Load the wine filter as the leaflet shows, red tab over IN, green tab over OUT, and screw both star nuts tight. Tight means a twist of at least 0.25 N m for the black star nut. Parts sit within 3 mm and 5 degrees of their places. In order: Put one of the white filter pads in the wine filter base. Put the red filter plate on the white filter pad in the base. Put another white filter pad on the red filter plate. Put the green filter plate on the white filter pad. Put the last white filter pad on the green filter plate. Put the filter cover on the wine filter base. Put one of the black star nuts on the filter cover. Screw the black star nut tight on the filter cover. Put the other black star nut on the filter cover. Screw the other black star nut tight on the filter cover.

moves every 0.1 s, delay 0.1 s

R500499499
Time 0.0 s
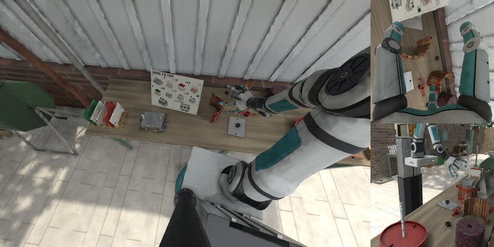C564 R577655371472565570591495541158t500410647i585472647m553573647r447573647l415472647e569528278

B499501500
B498503500
B496506500
R500499498 B494509500
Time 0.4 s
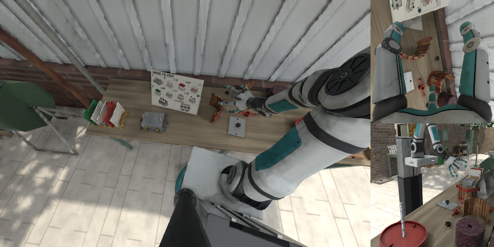C564 R577655371472566570591495541158t500410647i585472647m553573647r447573647l415472647e569528278

B492512500
B490515500
B488517500
B486520500
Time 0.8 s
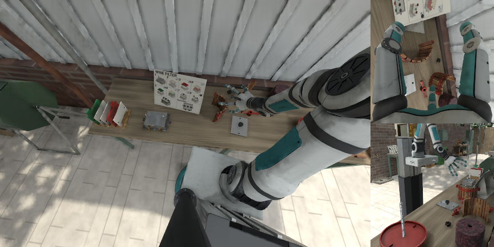C564 R577655371472566570591495541158t500410647i585472647m553573647r447573647l415472647e570528278

B485523500
B483526500
B481529500
B479531500
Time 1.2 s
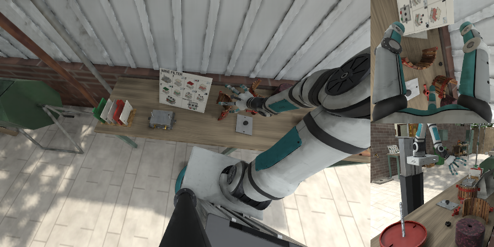C564 R577655371472566570591495541158t500410647i585472647m553573647r447573647l415472647e569528277

B478533500
B476535499
B474538499
B473540500
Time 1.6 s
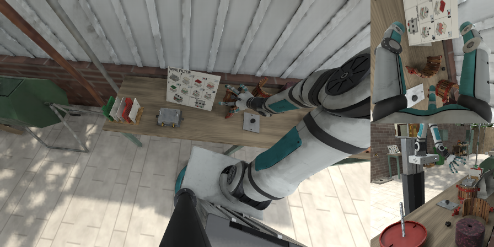C564 R577655371472566570591495541158t500410647i585472647m553573647r447573647l415472647e571528278

B472542500
B471543500
B470545500
B469546500
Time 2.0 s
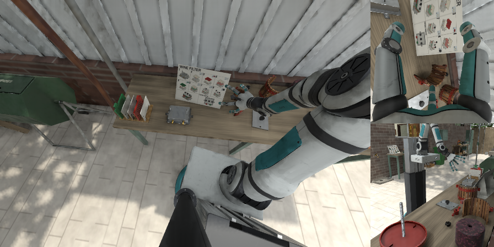C564 R577655371472566570591495541158t500410647i585472647m553573647r447573647l415472647e572528278

B468547500
B467548500
B467550500
B466551499
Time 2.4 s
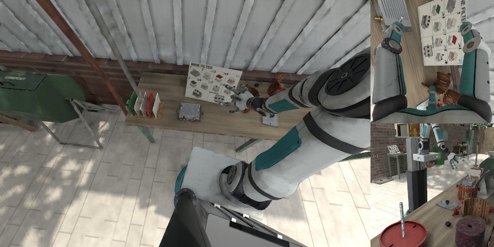C564 R577655371472566570591495541158t500410647i585472647m553573647r447573647l415472647e572528278

B466551499
B465551500
B465552500
B465552500
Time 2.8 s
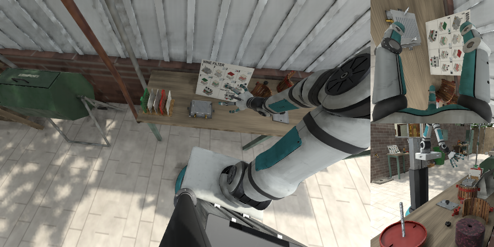C564 R577655371472566570591495541158t500410647i585472647m553573647r447573647l415472647e569528278

R500499499 B465552500
B465551500
B466551500
B466550500
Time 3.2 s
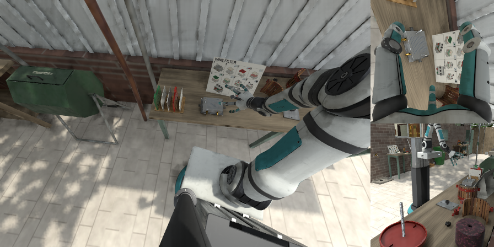C564 R577655371472566570591495541158t500410647i585472647m553573647r447573647l415472647e573528279

B467550499
B467549499
B468548500
B469546500
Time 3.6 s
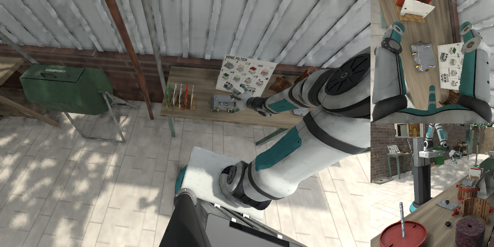C564 R577655371472566570591495541158t500410647i585472647m553573647r447573647l415472647e572528278

B470545500
B471543500
B472541500
B473540500
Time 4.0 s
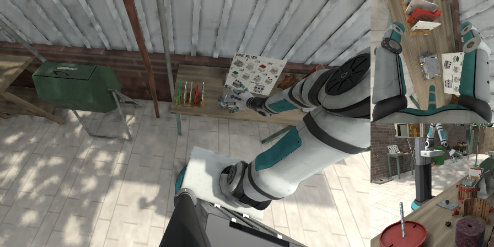C564 R577655371472566570591495541158t500410647i585472647m553573647r447573647l415472647e572528278

B474538500
B476536500
B478533500
B479531500
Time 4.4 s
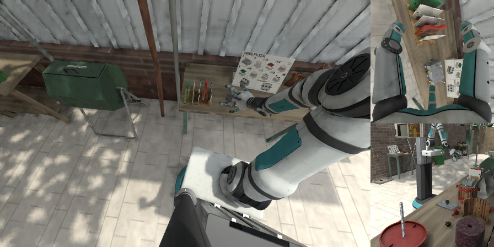C564 R577655371472566570591495541158t500410647i585472647m553573647r447573647l415472647e572528278

B481528499
B483526499
B484523500
B486521500
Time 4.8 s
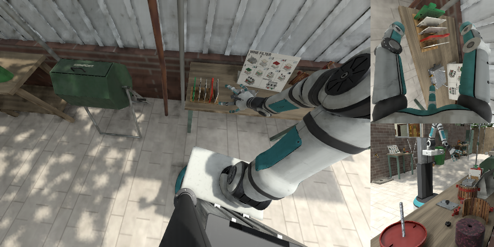C564 R577655371472566570591495541158t500410647i585472647m553573647r447573647l415472647e571528278

B488518500
B490515500
B492512500
B494509500
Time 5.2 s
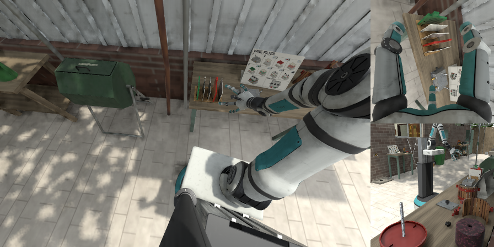C564 R577655371472566570591495541158t500410647i585472647m553573647r447573647l415472647e571528278

B496506500
hold
hold
hold
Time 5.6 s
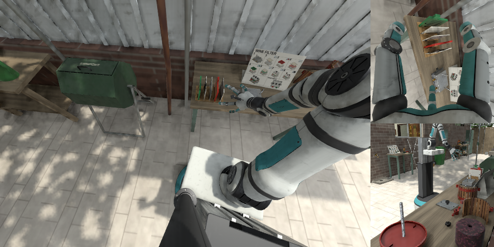C564 R577655371472566570591495541158t500410647i585472647m553573647r447573647l415472647e570528278

hold
hold
hold
R500503499e500504500
R501510499e500511500
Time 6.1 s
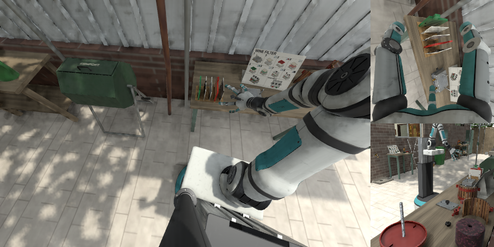C564 R577655371472566570591495541158t500410647i585472647m553573647r447573647l415472647e569528278

R501518499e500518500
R500523499e501522502
R500526498e502524504
R500523498e501522502
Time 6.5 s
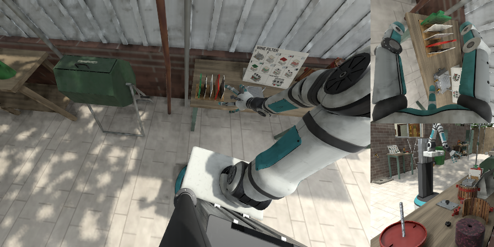C564 R577656371472566570591495541158t500410647i585472647m553573647r447573647l415472647e570529279

R501520499e500521500
R501520499e500521500
R501520499e500521500
R500520499e500521500
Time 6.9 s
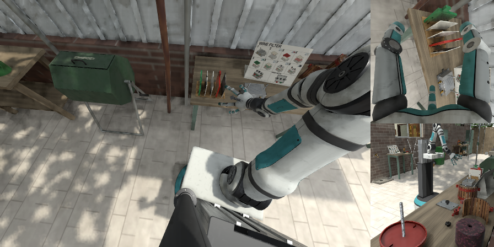C564 R577657371472566570591495541158t500410647i585472647m553573647r447573647l415472647e570528279

R500519499e500521499
R500520498e500521500
R501519498e500520500
R501516499e498519497
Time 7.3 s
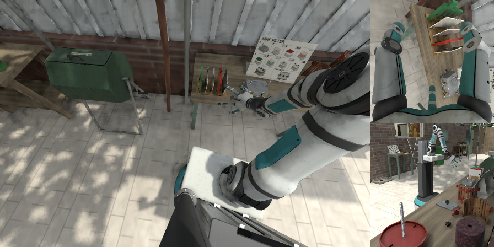C564 R577657371472566570591495541158t500410647i585472647m553573647r447573647l415472647e570528279

R500509499e497514494
R500502499
hold
hold
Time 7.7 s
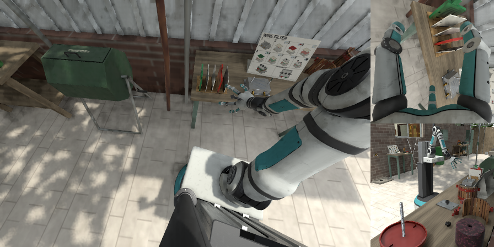C564 R577655371472566570591495541158t500410647i585472647m553573647r447573647l415472647e569528277

hold
hold
Ri502500499l498500499
Ri509497496l491497496
Ri513496493l487496493
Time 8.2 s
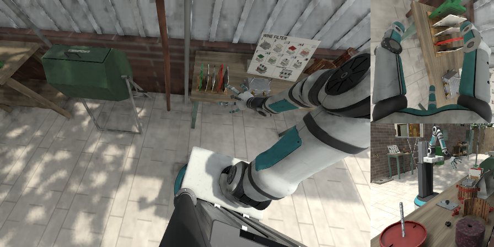C564 R577655371472566570591495541158t500410647i586472646m553573647r447573647l414472646e569528278

Ri517494490l483494490
Ri513496492l487496492
Ri512496491l488496491
Ri510497492l490497492
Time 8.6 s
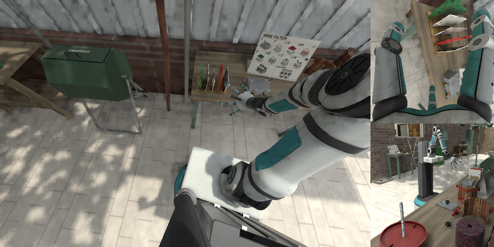C564 R577655371472566570591495541158t500410647i605466636m553573647r447573647l395466636e569528278

Ri508497493l492497493
hold
R500498501500498499500t500503500m498497500r502497500
R501498504501495497500t500507500m496494500r504494500
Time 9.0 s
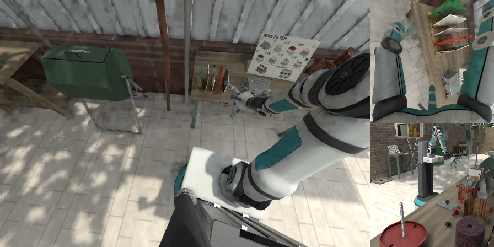C564 R577655371472566570591495542158t500411647i612463629m552572647r448572647l388463629e569528278

R502497508501491494500t500510500m494492500r506492500
R502497511501488491500t500511500m494492500r506492500
R502496513501486490500t500509500m494492500r506492500
R502495514501485490500t500507500m494492500r506492500
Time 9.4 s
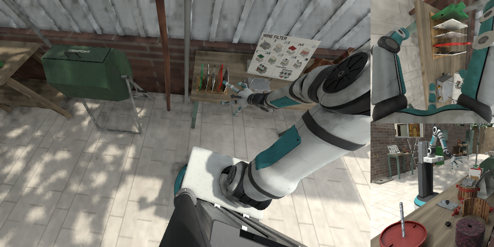C564 R577654375469568567583485554140t500422647i613463629m546563647r454563647l387463629e570529279

R502495515502484489500t500505500m494491500r506491500
R502495515502484489500t500505500m494491500r506491500
R501495514501485489500t500506500m494491500r506491500
R502496514501485490500t500507500m493491500r507491500
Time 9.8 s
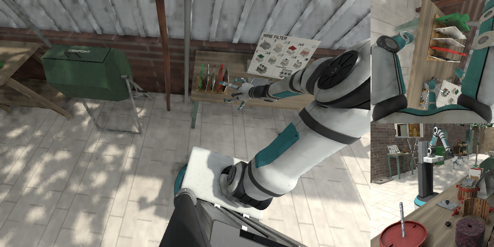C564 R578653381465572560565472571118t500430647i613463629m539553647r461553647l387463629e571531283

R502496514502485490500t500508500m493491500r507491500
R502495514502485489500t500508500m493491500r507491500
R501495514501485489500t500508500m493491500r507491500
R502495515501485489500t500508500m493491500r507491500
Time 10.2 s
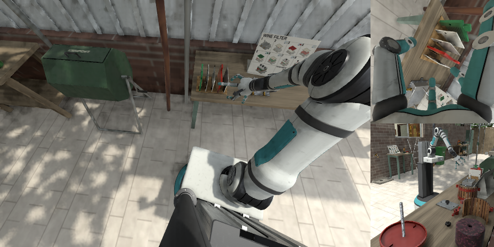C564 R578651388464576553542462582095t500439647i613463629m531543647r469543647l387463629e571532286

R502496515502485490500t500508500m493490500r507490500
R502496514502485490500t500509500m493490500r507490500
R501496514501485489500t500510500m493490500r507490500
R501496515501485489500t500511500m493490500r507490500
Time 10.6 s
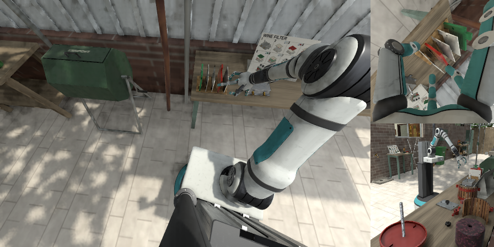C564 R579650394465581547516456588070t500449647i613463629m523532647r477532647l387463629e572535291

R502496516502485489500t500512499m493490499r507490499
R502496516502484489500t500512499m493490499r507490499
R502497515501484489500t500511500m493491500r507491500
R502497515501485490500t500511500m497496500r503496500
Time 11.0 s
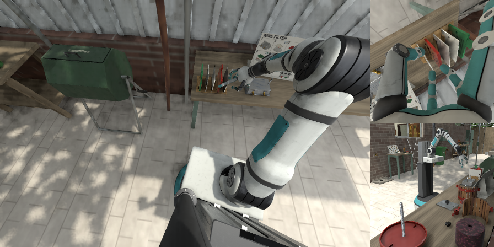C564 R580649401468586541488454588042t500464646i613463629m515520647r485520647l387463629e571537295

R501497516502485490500t500511500m497496500r503496500
R501497517502485489500t500511500
R502498517502485489500t500503498m497496498r503496498
R502498517501485489500t500512494i496502504m492489494r508489494l504502504
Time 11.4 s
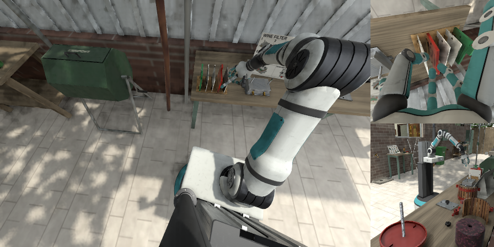C564 R581648409474590535458457580024t500477646i613463629m511515647r489515647l387463629e571542302

R502498517501485489500t500502500i501500500m501500500r499500500l499500500
R502498518502485489500m502503501r498503501
R501499518502485490500t500498504
R501499518502485490500t500504498i499500501m497497498r503497498l501500501
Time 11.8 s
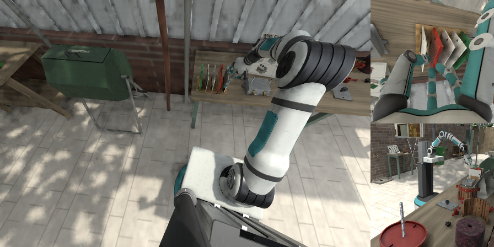C564 R581648416481593532437463569020t500480646i612464630m510514646r490514646l388464630e570545306

R502499518502485489500t500500501i501500499m501501501r499501501l499500499
R502499518502485489500t500500501m501501501r499501501
R502500518501485489500
R502500518501485489500i502499498l498499498
